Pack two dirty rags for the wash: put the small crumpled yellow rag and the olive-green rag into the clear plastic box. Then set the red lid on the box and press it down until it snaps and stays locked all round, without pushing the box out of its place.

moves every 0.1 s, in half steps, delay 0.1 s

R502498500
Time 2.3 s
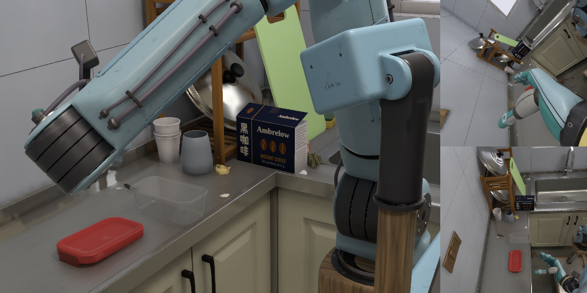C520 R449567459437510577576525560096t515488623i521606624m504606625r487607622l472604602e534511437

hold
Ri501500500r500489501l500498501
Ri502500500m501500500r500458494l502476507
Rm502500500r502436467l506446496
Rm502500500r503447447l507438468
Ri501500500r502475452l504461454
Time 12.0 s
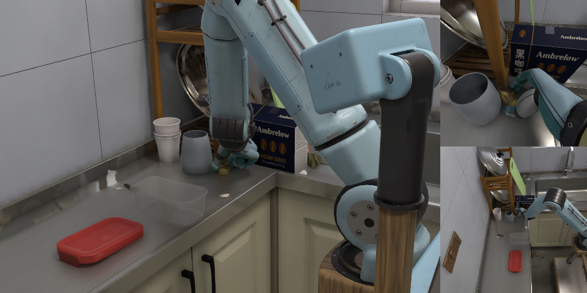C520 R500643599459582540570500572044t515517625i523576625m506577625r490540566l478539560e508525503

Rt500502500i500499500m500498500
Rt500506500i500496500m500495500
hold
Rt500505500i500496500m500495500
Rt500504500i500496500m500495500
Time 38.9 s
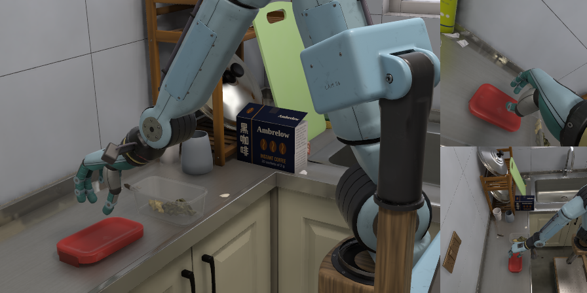C520 R440626511477597509420476555033t512526625i521580625m504568626r490543555l478542551e529508468

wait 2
Rt500498500i500503500
Rt500484501i500516498m500511500r500499502l500499501
Rt500464498i500533492m500528499r499501530l502495514
Rt501449488i500540486m500551489r496533557l501507542
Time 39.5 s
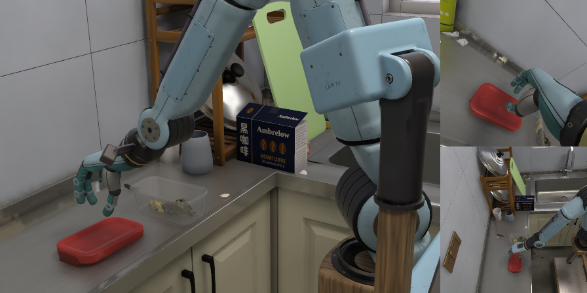C520 R440626511478597509420476555035t512525625i521582625m504568626r490543555l478542551e529508468

Rt502456485i500534484m500547486r494578550l495547552
Rt502471483m500536483r498581524l488585522
Rt502487490m500517490r501555497l492575496
Rm500507495r503519493
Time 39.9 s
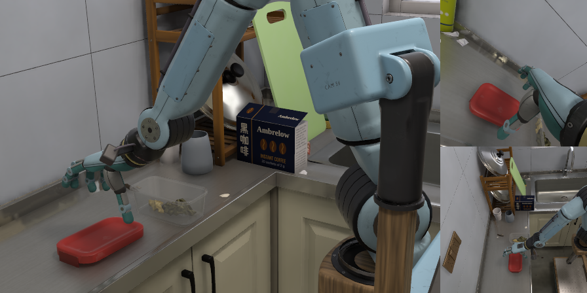C520 R440626511478597509420476555096t514469612i521627609m504623613r485605615l475581606e529508468

Rt501498498r501512494l500510491
R498508500495500495500t500503503i500496503m500496504r500500502l502497503
R494526503487500484500t500507506i500493506m500492507r500495506l502496504
R491548508482500475500t500510508i500490508m500489509r500488509
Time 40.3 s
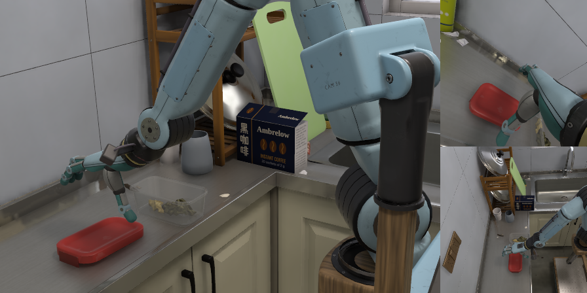C520 R440626511478597509420477556096t515465608i521629608m504630609r488628607l470620589e528508468

R491566510479500469500t500511508i500489509m500489508r500495504l501496503
R493574509481500473500t500507505i499498501m500499500r500498501l500499501
R497574505487500482500t500495496i500499500m500499500r500499501
R498558502492500491500t500496497i500498501m500498502r500498502l500498502
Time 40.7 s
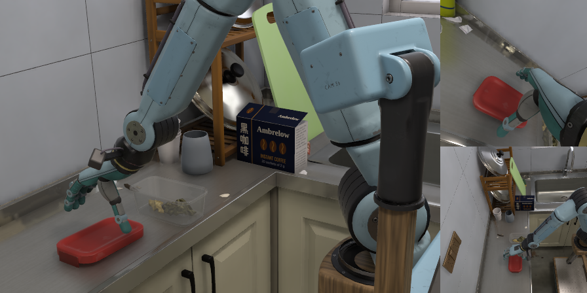C520 R439635512493600498418495557096t515476617i521618617m504618618r488619614l472615594e520511471

R500536500t500499499m500496503
Rt500503501
Rt500504502r500499500
R502498500500500500500t500507504i500498501m500498501
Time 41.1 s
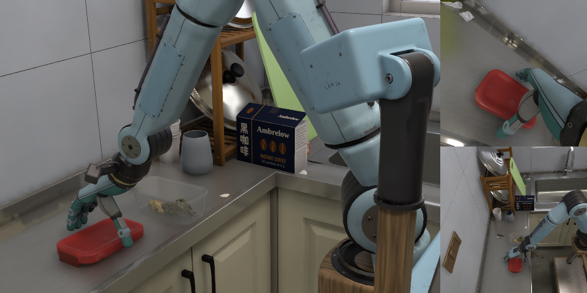C520 R439643512497600495418500557096t515474615i521616618m504616620r488617616l472613596e514514476

Rt500514506i500492503m500495501
Rt500501501i500500501m500501500
Ri500501500m500500501r500498501l500498501
Rt500498500i500500501m500497503r500495503l500495504
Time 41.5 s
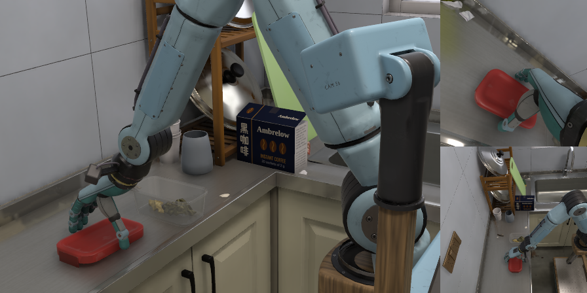C520 R439643512497600495418500557096t515484620i521611620m504613620r488616616l472613596e514514476

Rt500505503i500493504m500492505r500491505l500493506
Rt500509505i500490505m500489504r500489504l500491506
Rt500511504i500489504m500489502r500489503l500491506
Rt500511503i500489503m500489501r500490501l500492505
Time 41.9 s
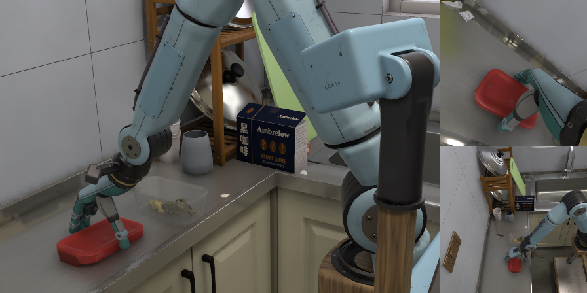C520 R439643512497600495418500557096t515484621i521608623m504608625r488608621l472606601e514514476

Rt500510502i500492501m500494500
Rt500497499i500498501m500499500r500495500l500495502
Rt500507502i500495502m500498501r500499500
Rt500519503i500490502m500496500r500498501
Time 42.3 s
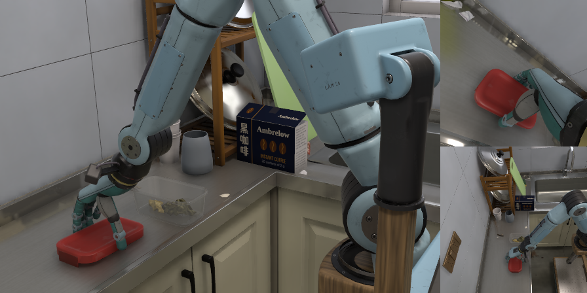C520 R439643512497600495418500557096t515489623i521600625m504600625r488599621l472596606e514514476

R500496498t500528504i499486502m500493501r500497501
R500482498
R500462498496500499500t500530504i500482501m500488500r500497500l500501500
R501434494487500494500t500529504i500482501l500499500
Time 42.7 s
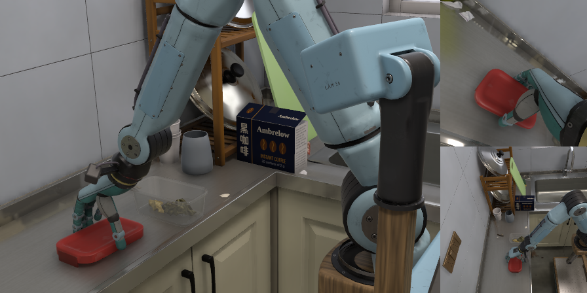C520 R439643512497600495418500557093t515491624i521599626m504600626r488600622l473592608e514514475

R503410491478502489500
R511396492473510486500i500484501r500497501
R520398497471520486500e572474492
R531414503478532489500e562478482
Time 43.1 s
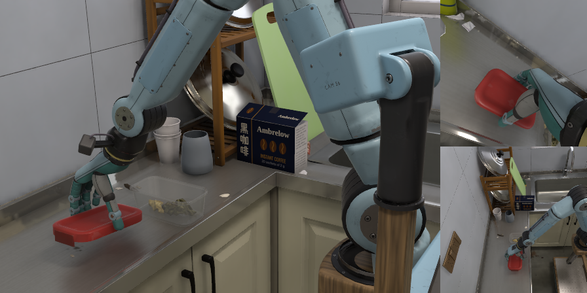C520 R439631511501599486419509558093t515490624i521598625m504599625r488599622l473591608e523510475

R538434510487542492500
R543452513495546495500
R545464515501548496500
R546472519504548497500
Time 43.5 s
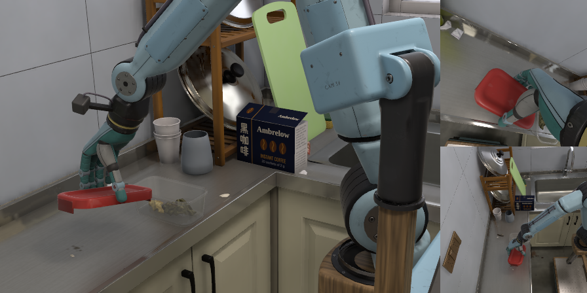C520 R444619511502597476433519571093t516490624i521598625m504599625r487599622l473591608e533507472

R546478519506550499500t499529504r501498500l500501500
R544482521508550499500
R542482521510550498500
R538484524512548496500
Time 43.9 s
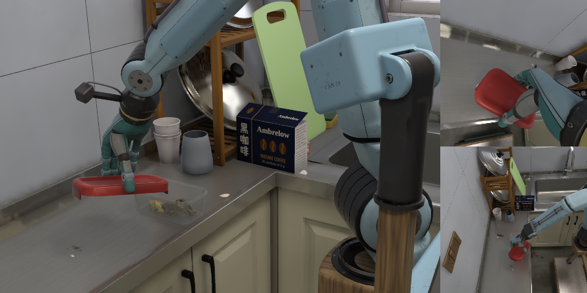C520 R451615514497598478454518587093t515490624i521598625m504599625r488599622l473592608e538505468

R536484524513548496500
R535488527515548495500
R533488527515548495500
R531490529517546493500
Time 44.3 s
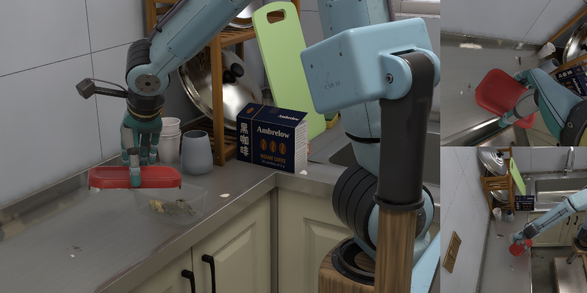C520 R457613519494599486479512597094t515490624i521598625m504599625r488599622l473592608e540505466

R528490532519546493500
R526490532519546491500
R524492535521546491500
R524494535521544491500
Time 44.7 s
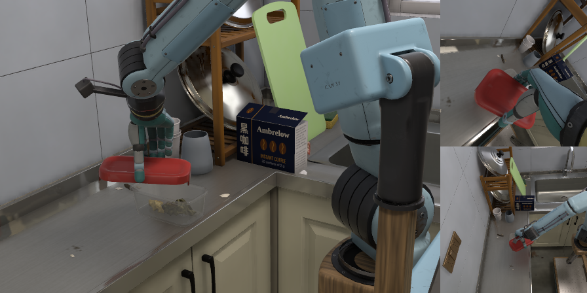C520 R462612524495600497505503600094t515490624i521598625m504599625r488599622l473592608e537505464

R522496537523544490500
R520494537522542488500
R518496538522542488500
R516496538522542486500
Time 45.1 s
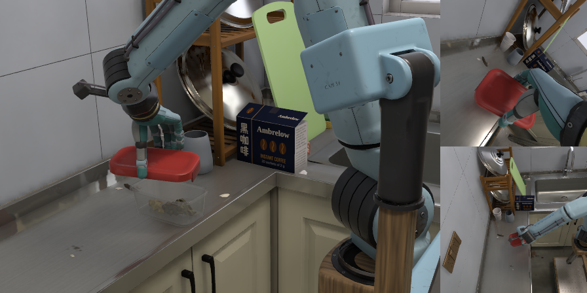C520 R466611531501600509529491595094t515490624i521598625m504599625r488599622l473592608e528508460

R516498538522540488500
R513500532520536489500e422538472
R510500527517528491500
R507498517511518494500
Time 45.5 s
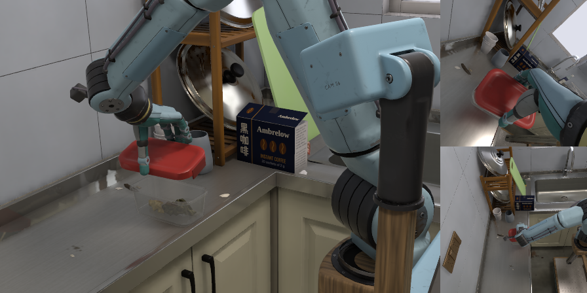C520 R469611537511597519549477584094t515490624i521598625m504599625r488599622l473592608e516513456

R503498508
hold
hold
hold
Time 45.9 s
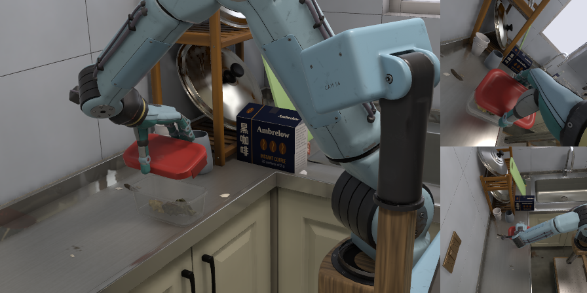C520 R469611539516596523554472579094t515490624i521598625m504599625r488599622l473592608e511516454

R499518504498500498500
R496540511496500499500
R494560513494502499500
R496564511
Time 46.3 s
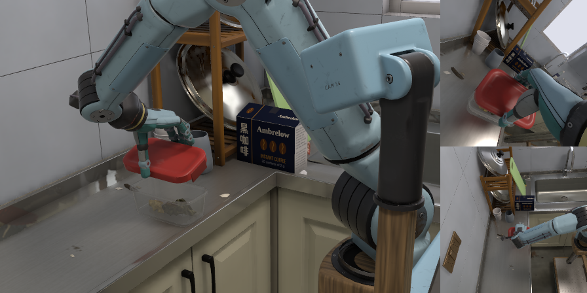C520 R469615540516596522554473579094t515490624i521598625m504599625r488599622l473592608e508517455

R499556506
R501544504498500500500
R502534502
R502524502
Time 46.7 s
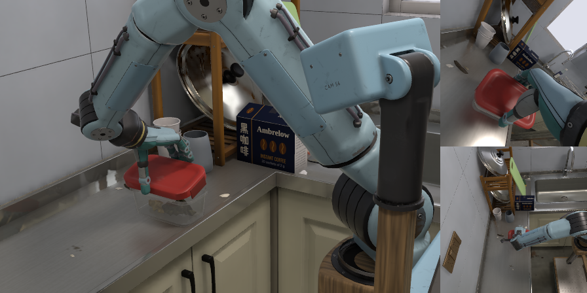C520 R468623542517597520555474580094t515490624i521598625m504599625r488599622l473592608e501522455

R502518502
R505512503
R507506507t500529504r499498500
R508504509496500503500
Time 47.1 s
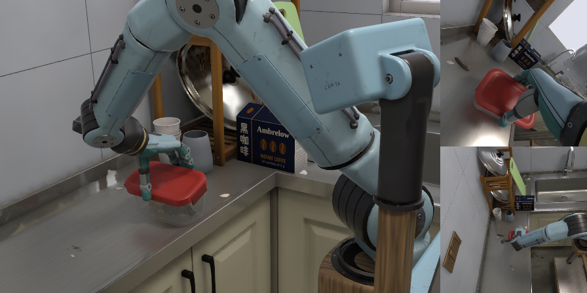C520 R469627542517597520555474580094t515490624i521598625m504599625r488599622l473592608e498524455

R508504511491500506500
R510504511486500510500
R510506511480500513500
R510508511476500516500
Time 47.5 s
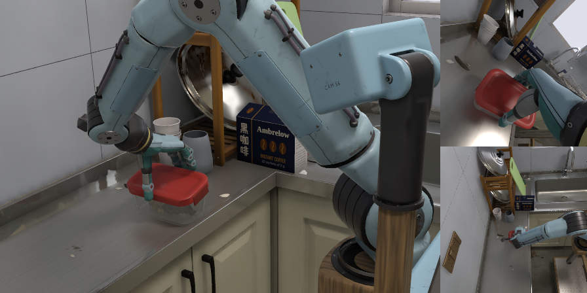C520 R470629544513598515555480581094t515490624i521598625m504599625r487599622l473592608e499523458

R508510511475500518500
R508510509477500518500
R507510507480500515500
R507508503484500511500i499484502m501489500r500497501
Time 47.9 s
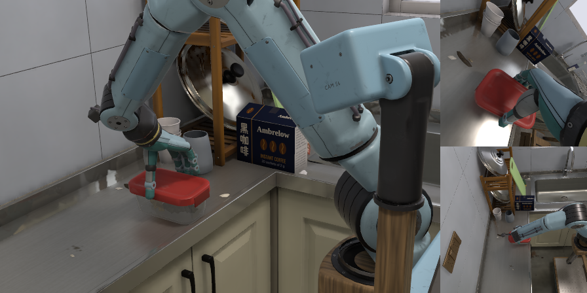C520 R470630545505600503557495582094t515490624i521598625m504599625r487599622l473592608e504519464

R504504501
R502502500
R500502500498500502500
hold
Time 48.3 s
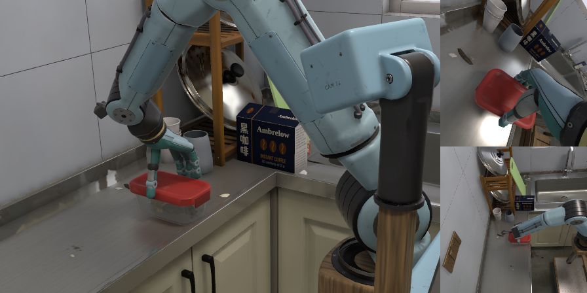C520 R471631545500600496557503582094t515490624i521598625m504599625r487599622l473592608e506518468

hold
R502500498
Rr501498500
R502504498t501543503i500477501m500486500r501497500
R502510498t501548502i499474501m500484500r501496500
R502516498t501548501r500495501
R502520498t501548501
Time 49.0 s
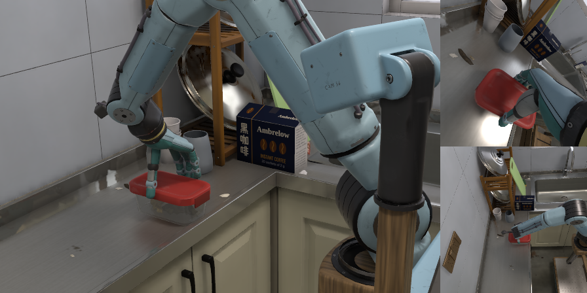C520 R470631545500600496557504582093t515490624i521598625m504599625r488599622l473592608e507518468

R502524498
R502526498t502549501i500472501r500494501
R502524498
R502526498
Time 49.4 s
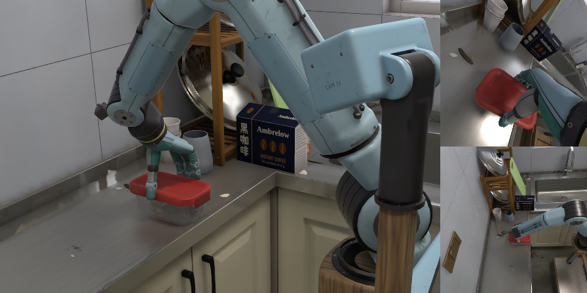C520 R470632545500600496556504582093t515490624i520598625m504599625r487599622l473592608e506518468

R502528498
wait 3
R502498500t501525504i500486501m500492500r500497500
R502498498t501500500i500500501m500499500r500500501
R502498498t500499500i500501500m500501500r500501500l500501500
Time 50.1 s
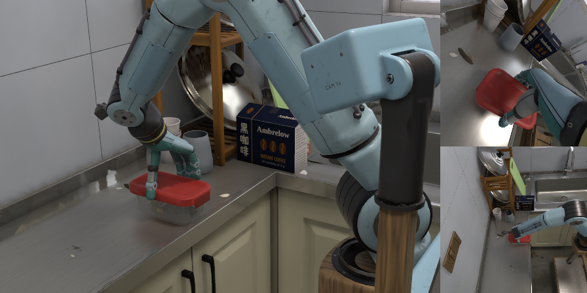C520 R470632545500600496557504582094t515490623i520598625m504599625r487599622l473592608e506518468

R502498498r500501500
R502496498t500500499i500501500m500501500r500501500l500502499
R502492498t500500499m500501500r500502500
R502474500t500495497i500504500m500505500r500505500l500505498
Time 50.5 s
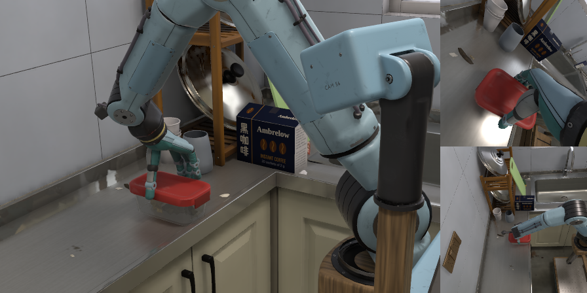C520 R470632545500600495557504582096t515487623i520601625m504601625r487601622l473592608e506518468

R502450498t500491495i500509497m500511497r500510497l499509496
R507416495505500505500t500493496i500509496r500509497l499510495
R514392488512500514500t500497498m500506498l499509495
R525388480522500523500t500500501i501506497r500503499l499510494
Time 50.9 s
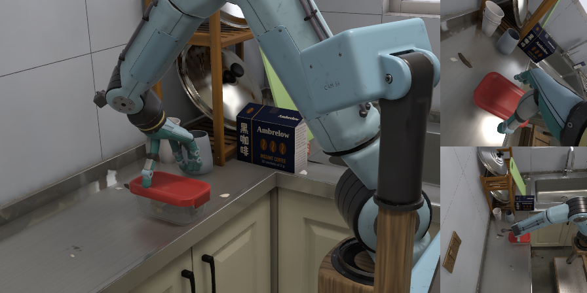C520 R471624545498600497557504582096t515480618i520607624m504611623r487610620l472600605e511515468

R532402472528500532500t500501501l499509494
R536420470530500536500t500502501
R538432470530500538500t500502501l500503498
R532446472528500534500i500504498
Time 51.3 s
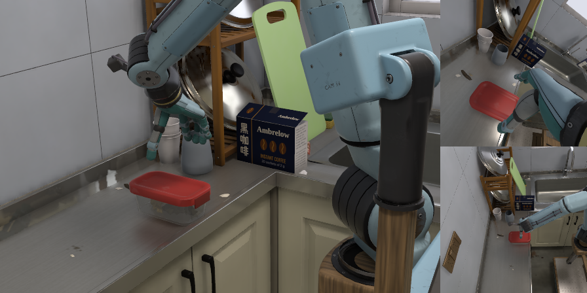C520 R475608541482598511556501583096t515481619i521608623m504611623r487612619l472606601e533506465

R525456478523500527500t500501501
R514472486515500518500
hold
hold
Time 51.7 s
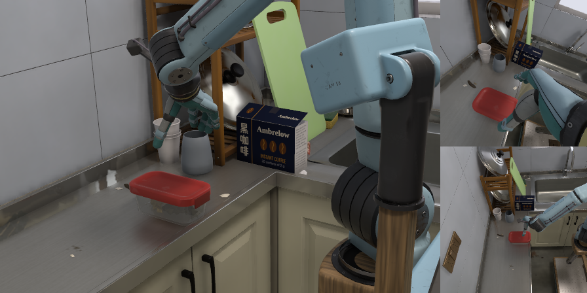C520 R478602539469593522556499583096t515483620i521608623m504611623r487612619l472609599e553503471

hold
hold
hold
hold
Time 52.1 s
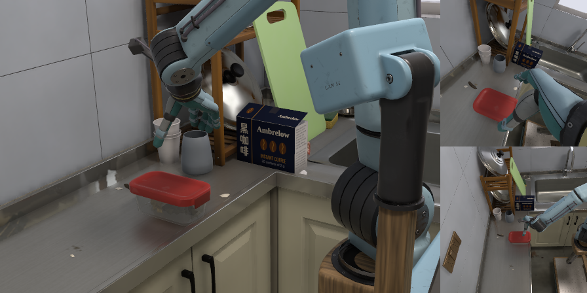C520 R478601538468592524556498583096t515483620i521608623m504611623r487612619l472609599e555503472

hold
hold
hold
hold
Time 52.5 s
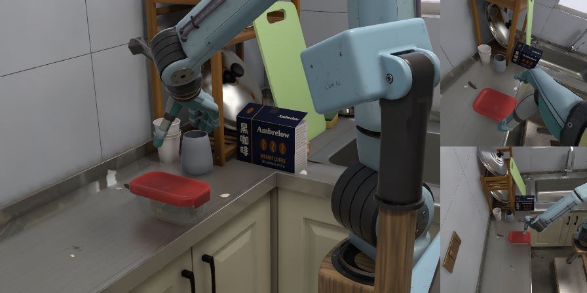C520 R478601538468592524556498583096t515483620i521608623m504611623r487612619l472609599e555503472

done
